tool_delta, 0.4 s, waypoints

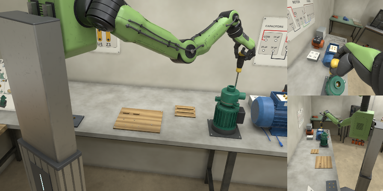R 479 381 1168, 3 94 35, 96 7 -28, 23, tips 13 28 124, 23 64 125, 7 68 124, -10 43 56. Base. Camera 767, 1 46 89, 100 -2 0

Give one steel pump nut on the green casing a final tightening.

R498499502491529518485t510521493i499493497m499489497r500500500 B500500500
